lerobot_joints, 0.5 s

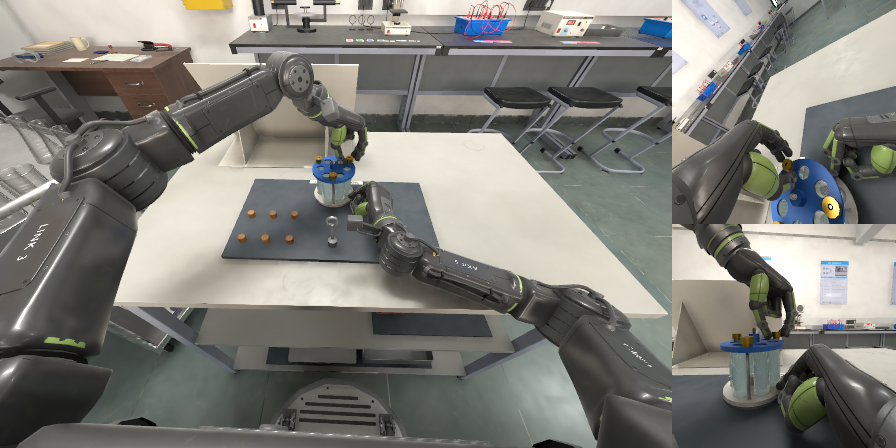R joints 49 33 -71 115 -20 -61 115, 547 -19 875, 62 54 -57, 78 -32 54, 0, tips 21 44 81, 17 52 126, 6 43 74, -10 41 66, -22 39 60. L joints 94 19 -80 69 95 -60 -8, 597 -7 962, 5 -7 -100, -54 84 -9, 20, tips 15 -29 124, 24 -65 125, 6 -64 125, -10 -40 65, -22 -40 58. Torso joints 307. Base. Head 2 48. Camera 94 5 1275, 67 3 -74, 4 -100 0
{"right_j1.pos": 48.8, "right_j2.pos": 33.4, "right_j3.pos": -71.2, "right_j4.pos": 115.2, "right_j5.pos": -19.6, "right_j6.pos": -61.4, "right_j7.pos": 115.0, "right_grip.pos": 0, "right_thumb_x.pos": 21.3, "right_thumb_y.pos": 44.3, "right_thumb_z.pos": 80.6, "right_index_x.pos": 16.5, "right_index_y.pos": 51.8, "right_index_z.pos": 125.6, "right_middle_x.pos": 6.1, "right_middle_y.pos": 43.3, "right_middle_z.pos": 74.0, "right_ring_x.pos": -9.9, "right_ring_y.pos": 40.6, "right_ring_z.pos": 65.8, "right_little_x.pos": -22.3, "right_little_y.pos": 38.6, "right_little_z.pos": 60.0, "left_j1.pos": 93.7, "left_j2.pos": 19.3, "left_j3.pos": -80.2, "left_j4.pos": 68.5, "left_j5.pos": 94.9, "left_j6.pos": -60.2, "left_j7.pos": -8.5, "left_grip.pos": 21, "left_thumb_x.pos": 15.3, "left_thumb_y.pos": -29.2, "left_thumb_z.pos": 124.1, "left_index_x.pos": 23.6, "left_index_y.pos": -64.5, "left_index_z.pos": 125.4, "left_middle_x.pos": 6.5, "left_middle_y.pos": -64.3, "left_middle_z.pos": 125.0, "left_ring_x.pos": -9.7, "left_ring_y.pos": -40.1, "left_ring_z.pos": 65.0, "left_little_x.pos": -21.9, "left_little_y.pos": -40.1, "left_little_z.pos": 57.8, "t1.pos": 307.2, "forward.pos": 0.0, "left.pos": 0.0, "turn_left.pos": 0.0, "pan.pos": 2.3, "tilt.pos": 48.0}

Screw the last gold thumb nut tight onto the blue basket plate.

{"right_j1.pos": 48.8, "right_j2.pos": 33.3, "right_j3.pos": -71.4, "right_j4.pos": 114.5, "right_j5.pos": -19.3, "right_j6.pos": -60.9, "right_j7.pos": 115.1, "right_grip.pos": 0, "right_thumb_x.pos": 21.2, "right_thumb_y.pos": 44.6, "right_thumb_z.pos": 80.5, "right_index_x.pos": 16.6, "right_index_y.pos": 50.2, "right_index_z.pos": 124.6, "right_middle_x.pos": 6.1, "right_middle_y.pos": 43.3, "right_middle_z.pos": 73.9, "right_ring_x.pos": -10.0, "right_ring_y.pos": 39.8, "right_ring_z.pos": 66.3, "right_little_x.pos": -22.2, "right_little_y.pos": 38.7, "right_little_z.pos": 60.6, "left_j1.pos": 102.0, "left_j2.pos": 13.7, "left_j3.pos": -92.3, "left_j4.pos": 79.5, "left_j5.pos": 64.6, "left_j6.pos": -72.5, "left_j7.pos": 64.5, "left_grip.pos": 21, "left_thumb_x.pos": 15.1, "left_thumb_y.pos": -29.0, "left_thumb_z.pos": 124.1, "left_index_x.pos": 23.6, "left_index_y.pos": -64.6, "left_index_z.pos": 125.4, "left_middle_x.pos": 6.5, "left_middle_y.pos": -63.7, "left_middle_z.pos": 124.9, "left_ring_x.pos": -9.7, "left_ring_y.pos": -40.2, "left_ring_z.pos": 66.3, "left_little_x.pos": -20.8, "left_little_y.pos": -39.0, "left_little_z.pos": 59.5, "t1.pos": 307.2, "forward.pos": 0.2, "left.pos": -0.2, "turn_left.pos": 0.0, "pan.pos": 2.3, "tilt.pos": 48.0}
